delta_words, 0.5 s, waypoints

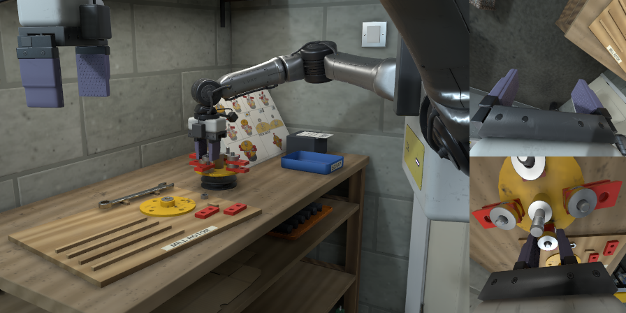R -78 304 1294, 0 100 0, 84 0 -54, 32. L -188 52 553, 0 100 0, 21 0 98, 94. Base. Camera 404, 0 23 97, 100 1 0

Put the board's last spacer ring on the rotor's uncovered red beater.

R down 14 tipaway 0 open 14 L right 0
